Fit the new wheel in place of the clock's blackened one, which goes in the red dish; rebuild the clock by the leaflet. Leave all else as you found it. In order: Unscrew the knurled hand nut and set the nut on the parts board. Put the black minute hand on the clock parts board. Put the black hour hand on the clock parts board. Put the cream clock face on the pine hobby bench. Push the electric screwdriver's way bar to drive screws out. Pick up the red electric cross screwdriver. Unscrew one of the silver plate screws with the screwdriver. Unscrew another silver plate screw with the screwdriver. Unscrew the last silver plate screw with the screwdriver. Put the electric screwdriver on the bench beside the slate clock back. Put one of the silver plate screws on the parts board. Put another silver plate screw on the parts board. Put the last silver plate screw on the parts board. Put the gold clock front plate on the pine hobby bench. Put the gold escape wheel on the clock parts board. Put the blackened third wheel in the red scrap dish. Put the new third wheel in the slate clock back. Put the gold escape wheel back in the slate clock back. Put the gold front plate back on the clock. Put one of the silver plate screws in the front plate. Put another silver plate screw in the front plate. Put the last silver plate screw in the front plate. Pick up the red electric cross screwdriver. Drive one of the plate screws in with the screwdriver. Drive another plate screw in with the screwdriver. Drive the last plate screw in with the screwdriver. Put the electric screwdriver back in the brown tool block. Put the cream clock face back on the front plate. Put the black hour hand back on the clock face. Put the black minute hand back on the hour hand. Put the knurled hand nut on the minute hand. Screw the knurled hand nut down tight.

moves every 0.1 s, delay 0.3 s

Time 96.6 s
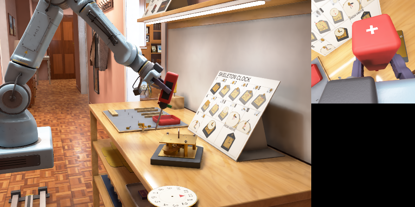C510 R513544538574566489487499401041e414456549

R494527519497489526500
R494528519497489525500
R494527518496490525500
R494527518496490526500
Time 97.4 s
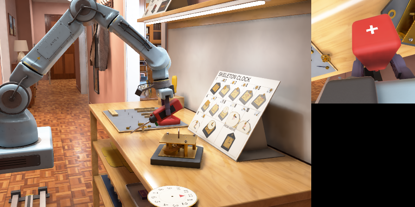C510 R508569554508600496523495403041e435470555

R495533509496498520500
R497530505498499513500
R498522502499500506500
R499515501
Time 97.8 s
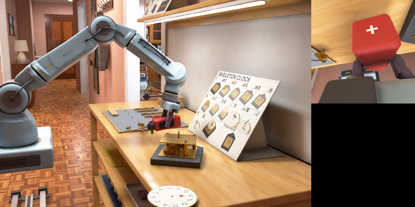C510 R506583561472595488533498406041e450488561

R500511500500500500500
R500510500
R500506500
R500502500
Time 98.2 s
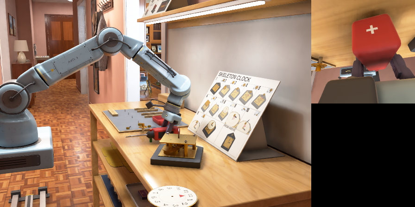C510 R505592562464592487533500406041e456498563

hold
hold
R500500500
hold
R500500500
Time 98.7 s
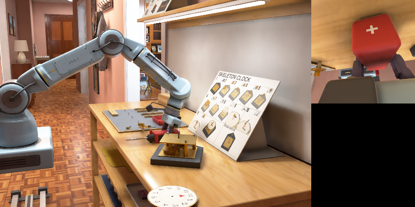C510 R505594562464592487533500406041e457500563

hold
hold
R500500500
R500501500
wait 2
R499500500501500501512
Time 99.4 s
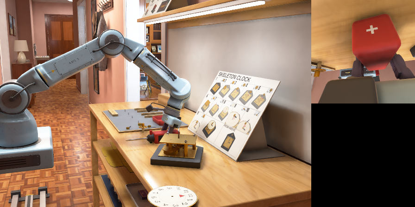C510 R505595562464592487533500406041e457500563

R498499501
R498498503500500500500
R498496505
R499489503
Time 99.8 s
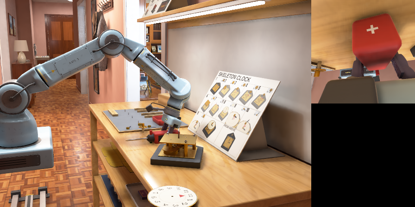C510 R505595562463592487533500406049e458500563

R499481500
R500476500
R500474499
R501469496501500497500
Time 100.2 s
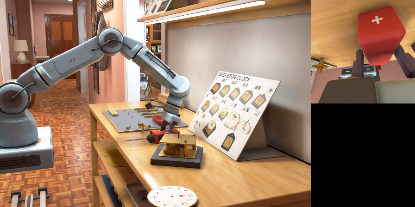C510 R505591563463592487533500406053e456499563

R502463490502500494500
R503466477503500491500
R505473464504501488500
R506484454505501487500
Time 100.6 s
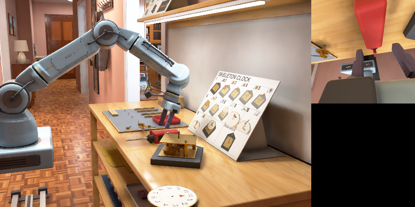C510 R505578562467593488533500406053e452492562

R506494451505500487500
R506500449505500486500
R506500450504500487500
R505499459502500491500
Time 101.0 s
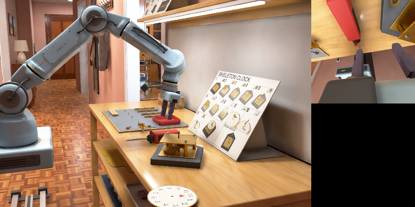C510 R507569546483598494533500405053e445480552

R503500471501500495500
R501500486
hold
R500500500
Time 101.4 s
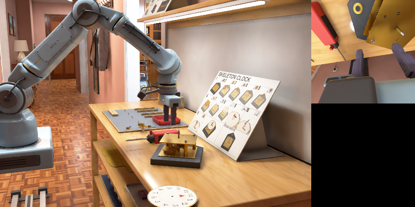C510 R509569526499600499533500405053e442475539

hold
hold
hold
R500508499500501500462
R500516499
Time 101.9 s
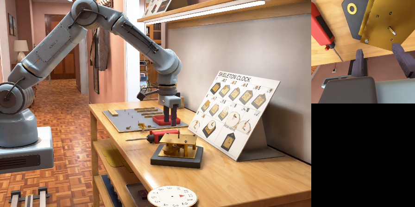C510 R509569524500600500533500406053e442474537

R500519499
R500517499
R501514499
R501509498
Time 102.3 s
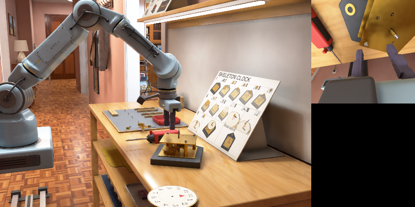C510 R509573524500600500532500405037e443476537

R500504499
hold
hold
hold
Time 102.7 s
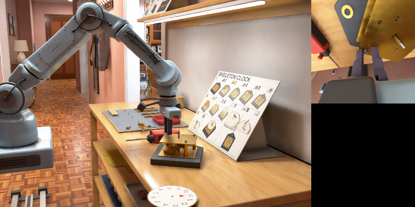C510 R510578523500600500532500405015e445478536

R500500499500500500484
hold
R501500499
hold
hold
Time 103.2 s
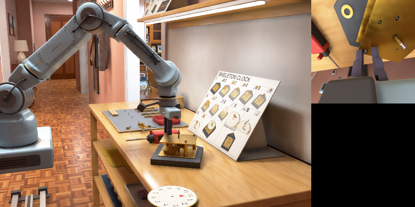C510 R509579523500600500532500405015e446478536

hold
hold
R500490500
R499479502
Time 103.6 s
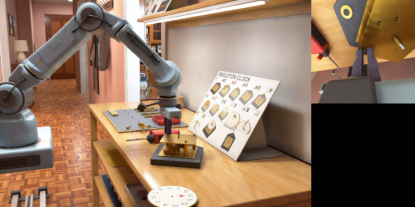C510 R510579523500600500532500405008e446479536

R495473510
R490476521
R484488537
R478499550
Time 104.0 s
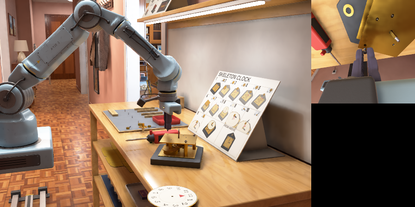C510 R509573524500600500532500405008e444477536

R475506557
R474507557
R474507557501500500500
R474507558
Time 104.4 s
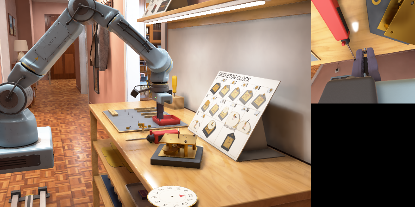C510 R502569541500600499532499405008e437470544

R473507558
R474507558e486499532
R474507558
R474507558
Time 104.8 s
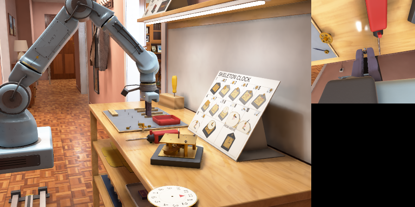C510 R490572566500600500532500405008e430467556

R474507557
R474507557
R474507557
R474507558
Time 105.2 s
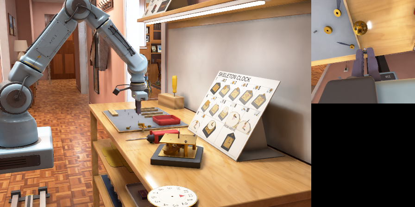C510 R479575591500600500532500405008e424467569

R474507558
R474507557
R474507557
R474507557
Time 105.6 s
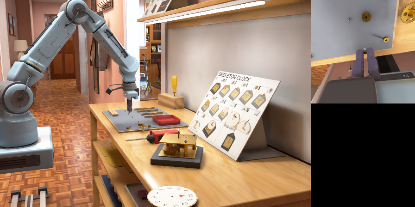C510 R467578616500600500532500405008e418470583

R473507558
R473507557
R475507553
R478507548
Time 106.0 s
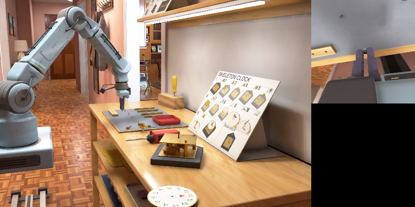C510 R456581641500600500532500405008e412475596

R485510535
R491512520
R496509508
hold
